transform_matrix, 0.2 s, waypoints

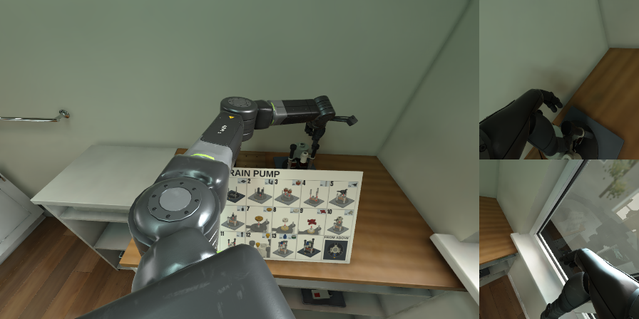R 442 -214 1308, 0 0 -100, 100 0 0, 96, tips 15 -12 123, 21 106 124, 4 106 125, -13 107 122, -28 104 102. L 600 541 1009, 0 0 -100, -75 -66 0, 56, tips 15 -13 124, 24 -84 125, 6 -84 125, -10 -40 66, -21 -39 59. Base. Head 65 41. Camera 29 74 1486, 32 69 -65, 91 -42 0
right matrix: 0.000 1.000 -0.001 0.442 1.000 0.000 0.001 -0.214 0.001 -0.001 -1.000 1.308; gripper: 0.096; thumb: 0.015 -0.012 0.123; index: 0.021 0.106 0.124; middle: 0.004 0.106 0.125; ring: -0.013 0.107 0.122; little: -0.028 0.104 0.102
left matrix: 0.661 -0.750 0.001 0.600 -0.750 -0.661 0.002 0.541 -0.001 -0.003 -1.000 1.009; gripper: 0.056; thumb: 0.015 -0.013 0.124; index: 0.024 -0.084 0.125; middle: 0.006 -0.084 0.125; ring: -0.010 -0.040 0.066; little: -0.021 -0.039 0.059
base: 0.000 0.000 0.000
head: 1.136 0.712

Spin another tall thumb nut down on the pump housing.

right matrix: 0.000 1.000 0.000 0.442 1.000 0.000 -0.002 -0.211 -0.002 0.000 -1.000 1.308
left matrix: 0.660 -0.751 0.002 0.595 -0.751 -0.660 -0.001 0.555 0.002 0.000 -1.000 1.029; gripper: 0.049; thumb: 0.008 -0.020 0.123; index: 0.024 -0.085 0.125; little: -0.021 -0.040 0.059
base: 0.000 0.000 0.002
